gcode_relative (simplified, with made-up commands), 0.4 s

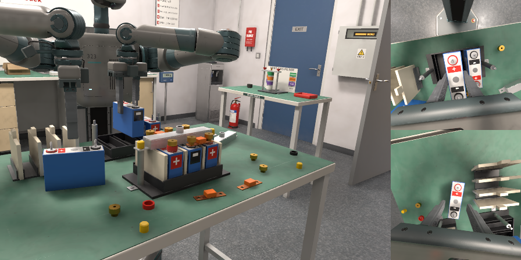R 619 -197 154, 0 1 -100, -99 10 0, 68. L 374 18 148, 0 -1 -100, -21 98 -1, 46. Base. Camera 1440 -287 378, -85 46 -26, 47 88 5

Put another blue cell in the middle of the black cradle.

T2 G91 G1 X-0.4 Y-0.3 Z-5.8 A0.0 B0.0 C0.0 S27.9
